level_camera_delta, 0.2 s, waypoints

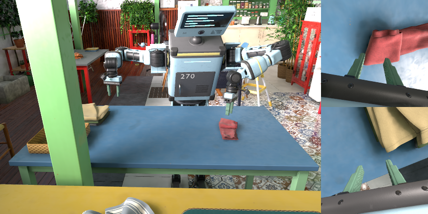R -316 534 1526, -1 100 -1, -96 0 27, 52. L 394 584 1317, -7 99 -11, -56 -13 -82, 44. Base. Camera 663, -1 38 92, 100 2 0

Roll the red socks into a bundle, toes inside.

L500521505498507502500 B500500500
